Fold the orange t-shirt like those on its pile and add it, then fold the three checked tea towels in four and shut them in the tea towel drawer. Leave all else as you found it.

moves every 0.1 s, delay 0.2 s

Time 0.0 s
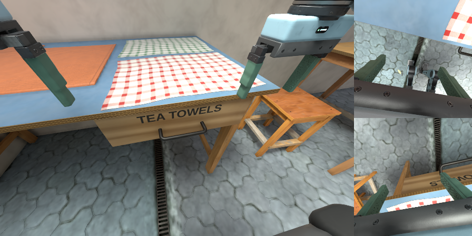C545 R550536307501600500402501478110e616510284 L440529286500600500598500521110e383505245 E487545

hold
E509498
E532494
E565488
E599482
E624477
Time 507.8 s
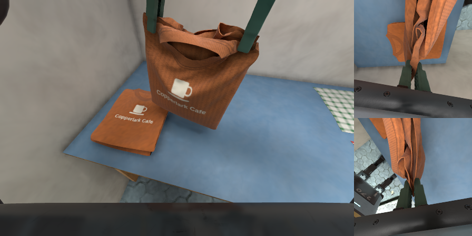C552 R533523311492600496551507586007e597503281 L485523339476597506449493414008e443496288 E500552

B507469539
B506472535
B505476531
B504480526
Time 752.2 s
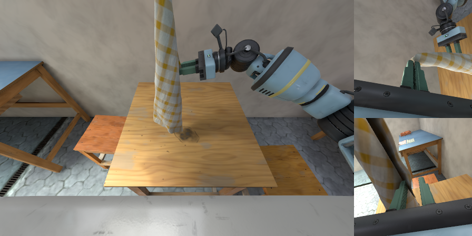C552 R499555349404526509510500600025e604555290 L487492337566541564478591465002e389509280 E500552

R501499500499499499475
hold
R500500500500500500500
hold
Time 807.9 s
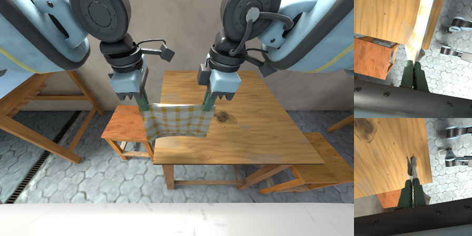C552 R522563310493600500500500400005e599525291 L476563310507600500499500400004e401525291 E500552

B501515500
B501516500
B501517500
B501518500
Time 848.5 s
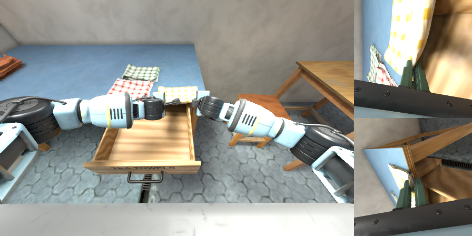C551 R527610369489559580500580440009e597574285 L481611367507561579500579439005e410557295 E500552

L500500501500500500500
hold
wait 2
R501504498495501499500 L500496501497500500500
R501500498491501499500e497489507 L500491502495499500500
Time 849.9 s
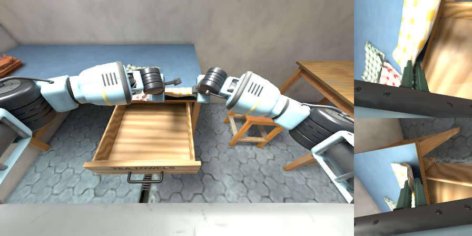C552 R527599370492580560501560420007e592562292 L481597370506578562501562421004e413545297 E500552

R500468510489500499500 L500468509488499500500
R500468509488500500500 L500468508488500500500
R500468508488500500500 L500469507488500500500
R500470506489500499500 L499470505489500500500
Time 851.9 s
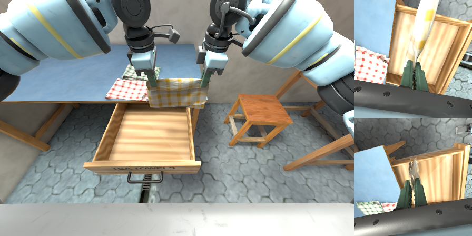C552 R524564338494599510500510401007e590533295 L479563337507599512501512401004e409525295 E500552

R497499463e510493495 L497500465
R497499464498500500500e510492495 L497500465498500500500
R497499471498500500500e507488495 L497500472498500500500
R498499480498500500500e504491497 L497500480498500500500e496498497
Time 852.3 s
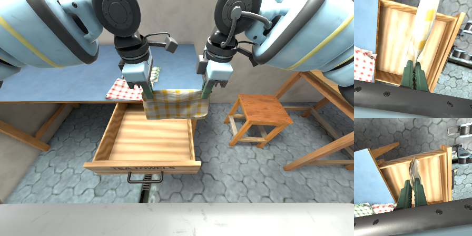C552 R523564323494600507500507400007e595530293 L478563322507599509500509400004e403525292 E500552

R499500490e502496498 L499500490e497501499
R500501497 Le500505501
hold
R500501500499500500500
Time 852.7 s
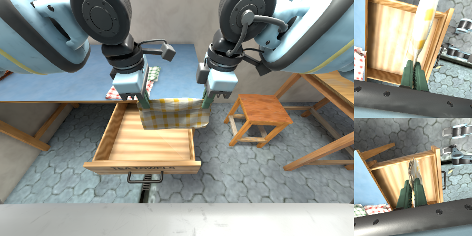C552 R522564314494600505500505400007e598526292 L477563313507599507501507400004e400525291 E500552

hold
hold
hold
hold
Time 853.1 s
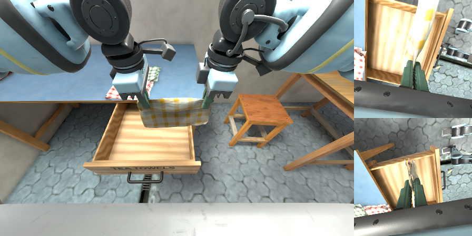C552 R522563313493600505500505400007e597526292 L477563313507599507501507400004e400525291 E500552

hold
hold
hold
hold
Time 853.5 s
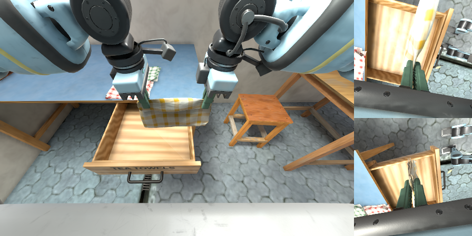C552 R522563313493600505500505400007e597526292 L477563313507599507500507400004e400525291 E500552

hold
hold
hold
hold
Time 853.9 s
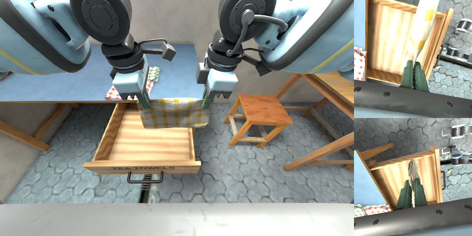C552 R522563313493600505500505400007e597526292 L477563313507599507500507400004e400525291 E500552

hold
hold
hold
hold
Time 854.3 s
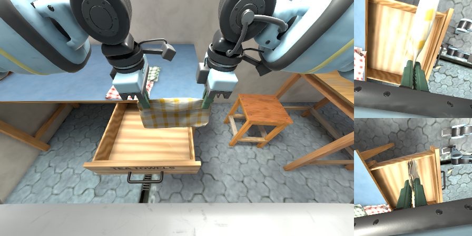C552 R522563313493600505500505400007e597526292 L477563313507599507500507400004e400525291 E500552

hold
hold
hold
hold
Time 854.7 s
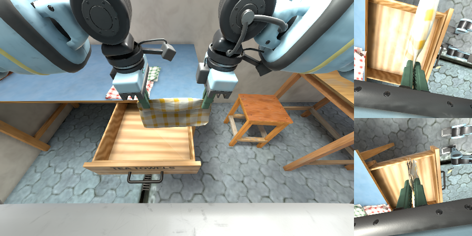C552 R522563313493600505500505400007e597526292 L477563313507599507500507400004e400525291 E500552

hold
hold
hold
hold
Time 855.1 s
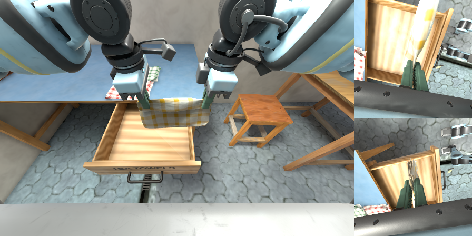C552 R522563314493600505500505400007e597526292 L477563313507599507500507400004e400525291 E500552

hold
hold
hold
hold
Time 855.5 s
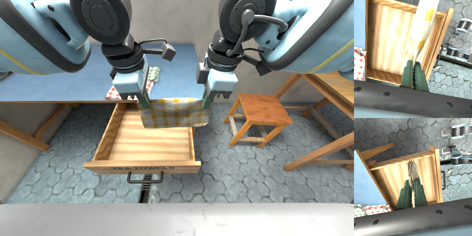C552 R522563314493600505500505400007e597526292 L477563313507599507500507400004e400525291 E500552

B500502500
B501503500
B502505499
B503506499
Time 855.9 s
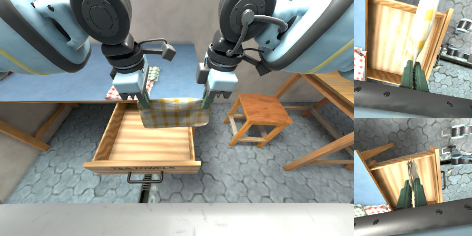C552 R522563314493600505500505400007e597526292 L477563313507599507500507400004e400525291 E500552

B504507499
B504508500
B504508500
B504509499
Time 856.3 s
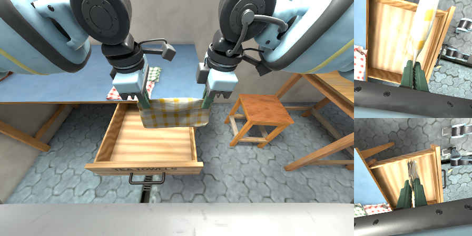C552 R522563314493600505500505400007e597526292 L477563313507599507500507400004e400525291 E500552

B505509499
B505509499
B505509499
B504509499
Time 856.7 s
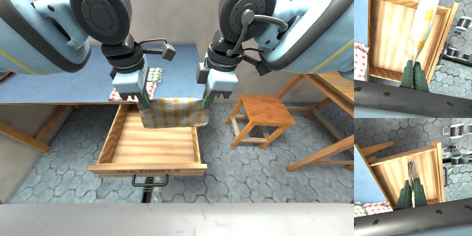C552 R522563314493600505500505400007e597526292 L477563313507599507500507400004e400525291 E500552

B504508499
B503507500
L500500500 B503506500
B502505500
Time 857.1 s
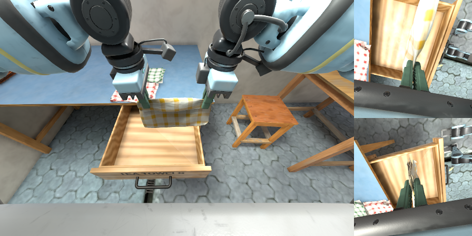C552 R522563314493600505500505400007e597526292 L477563313507599507500507400004e400525291 E500552

B502504499
hold
hold
hold
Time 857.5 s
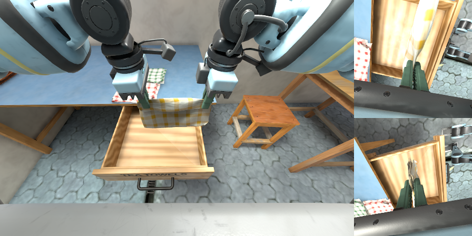C552 R522563313493600505500505400007e597526292 L477563313507599507500507400004e400525291 E500552

hold
B501501500
hold
B501502500
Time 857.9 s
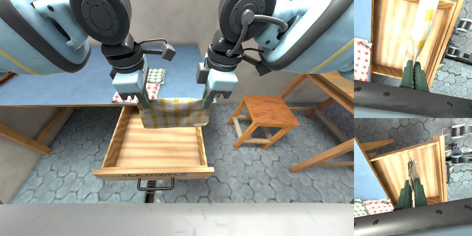C552 R522563314493600505500505400007e597526292 L477563313507599507500507400004e400525291 E500552

B501502500
B501503500
hold
B501503500
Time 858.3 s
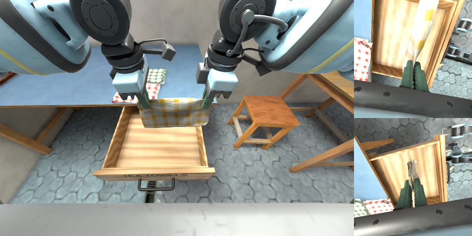C552 R522563314493600505500505400007e597526292 L477563313507599507500507400004e400525291 E500552

B502503500
B502503499
B502503499
B502504500
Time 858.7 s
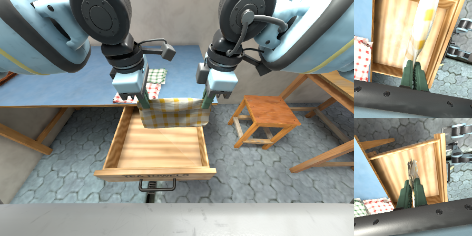C552 R522563314493600505500505400007e597526292 L477563313507599507500507400004e400525291 E500552

B502504500
B502504500
B502505499
B502505499
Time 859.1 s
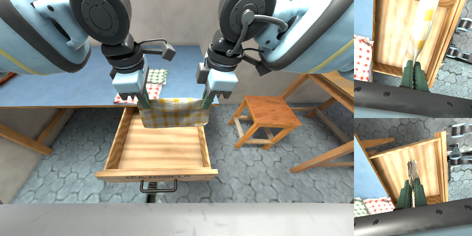C552 R522563314493600505500505400007e597526292 L477563313507599507500507400004e400525291 E500552

B502505500
B502504500
B502504500
B503505499
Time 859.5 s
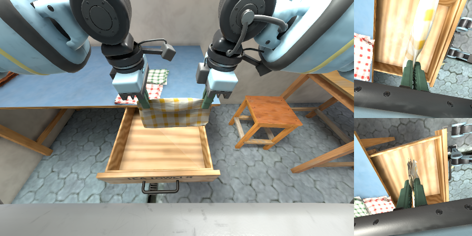C552 R522563314493600505500505400007e597526292 L477563313507599507500507400004e400525291 E500552

B503505499
B502505499
B502505500
B503505500
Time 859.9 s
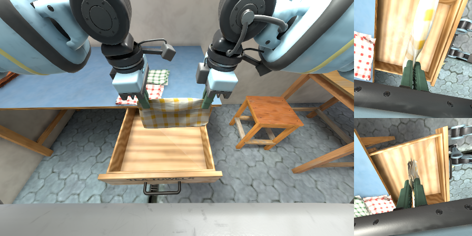C552 R522563314493600505500505400007e597526292 L477563313507599507501507400004e400525291 E500552

B503505500
B502505500
B502505499
B502505499
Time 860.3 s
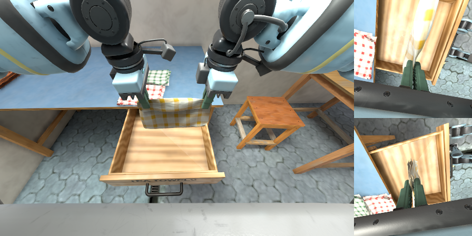C552 R522563313493600505500505400007e597526292 L477563313507599507500507400004e400525291 E500552

B502504500
B502504500
B502504500
B502504499
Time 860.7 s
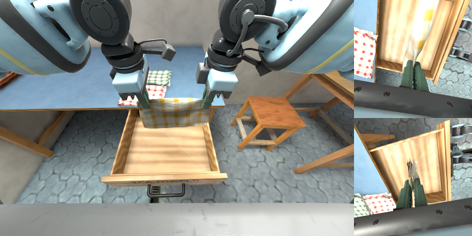C552 R522563314493600505500505400007e597526292 L477563313507599507501507400004e400525291 E500552

B502504499
B502504500
B502503500
B502503500
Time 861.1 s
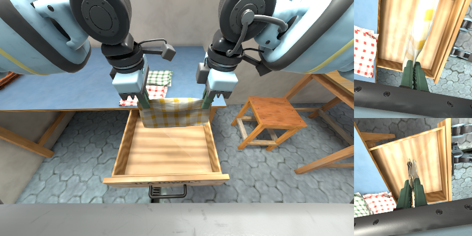C552 R522563314493600505500505400007e597526292 L477563313507599507500507400004e400525291 E500552

hold
B501502500
B501502500
B501502500
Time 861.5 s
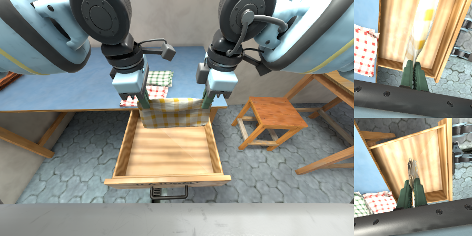C552 R522564313493600505500505400007e597526291 L477563313507599507500507400004e400525291 E500552

B501502500
hold
hold
hold
